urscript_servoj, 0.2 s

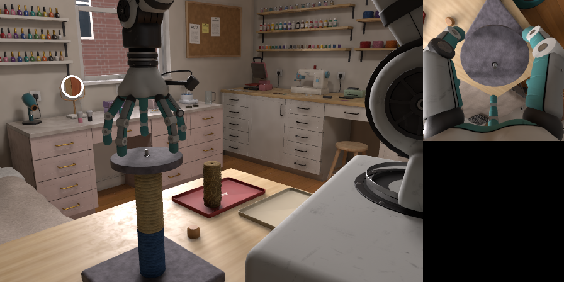R joints 8 21 105 1 55 -76, 560 -43 341, 1 0 -100, 38 93 0, 148, tips 0 -81 147, 78 -25 147, 48 67 147, -48 67 147, -78 -26 147. Torso joints 803. Camera 22 453 519, 58 -78 -25, -80 -60 -1
servoj([0.1334, 0.3614, 1.8260, 0.0219, 0.9536, -1.3282])
rq_move(17)
set_thumb([0.000, -0.081, 0.147])
set_index([0.078, -0.025, 0.147])
set_middle([0.048, 0.067, 0.147])
set_ring([-0.048, 0.067, 0.147])
set_little([-0.078, -0.026, 0.147])
set_torso([0.803])

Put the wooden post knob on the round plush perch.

servoj([0.1755, 0.3107, 1.8329, 0.0212, 0.9258, -1.3518])
rq_move(44)
set_thumb([0.000, -0.073, 0.147])
set_index([0.068, -0.022, 0.147])
set_middle([0.042, 0.059, 0.147])
set_ring([-0.042, 0.059, 0.147])
set_little([-0.068, -0.023, 0.147])
